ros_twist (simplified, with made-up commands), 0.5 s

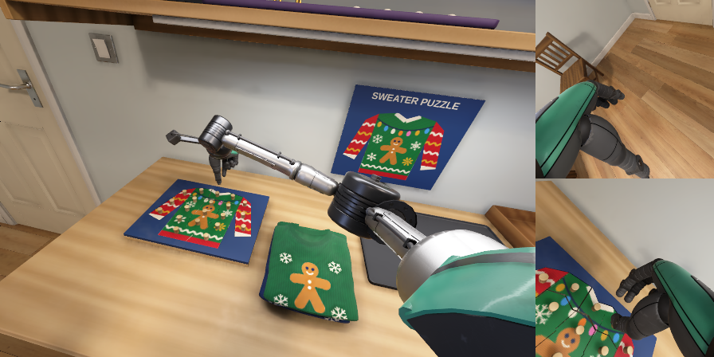R 684 -274 107, 5 -3 -100, 84 -54 6, 24, tips 15 26 125, 24 65 125, 6 65 125, -10 40 66, -22 39 59. L 300 520 166, 1 -1 -100, -91 -41 0, 96, tips 15 12 123, 21 -106 124, 4 -106 125, -13 -107 122, -28 -104 102. Base. Head -34 27. Camera 142 -51 495, 66 -50 -56, -55 -83 8

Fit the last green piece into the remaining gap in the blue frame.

right_twist: {linear: {x: -0.216, y: -0.149, z: 0.100}, angular: {x: 0.03, y: 0.02, z: -0.27}}
right_gripper: {position: 0.032}
right_thumb: {thumb_x: 0.000, thumb_y: -0.006, thumb_z: 0.000}
right_index: {index_x: 0.000, index_y: 0.010, index_z: 0.000}
right_middle: {middle_x: 0.000, middle_y: 0.009, middle_z: 0.000}
right_ring: {ring_x: 0.000, ring_y: 0.000, ring_z: 0.000}
right_little: {little_x: 0.000, little_y: 0.000, little_z: 0.000}
left_twist: {linear: {x: 0.000, y: 0.000, z: 0.000}, angular: {x: 0.00, y: 0.00, z: 0.00}}
left_gripper: {position: 0.096}
left_thumb: {thumb_x: 0.000, thumb_y: 0.000, thumb_z: 0.000}
left_index: {index_x: 0.000, index_y: 0.000, index_z: 0.000}
left_middle: {middle_x: 0.000, middle_y: 0.000, middle_z: 0.000}
left_ring: {ring_x: 0.000, ring_y: 0.000, ring_z: 0.000}
left_little: {little_x: 0.000, little_y: 0.000, little_z: 0.000}
cmd_vel: {linear: {x: 0.000, y: 0.000}, angular: {z: 0.000}}
head: {pan: 0.00, tilt: 0.00}
